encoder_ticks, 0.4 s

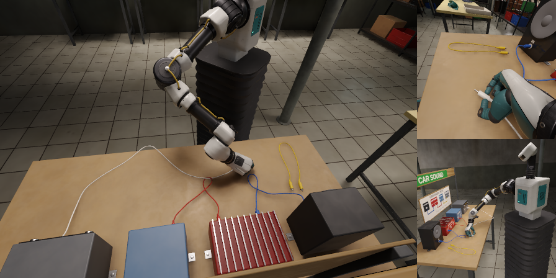R joints -30 66 96 109 -33 -28, 303 -413 -5, -8 44 -90, 98 18 0, 7, tips 18 26 105, 19 52 106, 7 44 73, -10 41 65, -22 39 59. Torso joints 444. Base. Camera 447 -929 716, -37 56 -74, 81 58 3
1712,2800,3141,3290,1668,1730,7,18,26,105,19,52,106,7,44,73,-10,41,65,-22,39,59,444,0,0,2048

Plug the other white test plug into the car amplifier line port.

1717,2794,3132,3303,1662,1712,0,18,34,104,21,43,103,7,44,69,-10,41,61,-21,40,55,444,0,0,2048
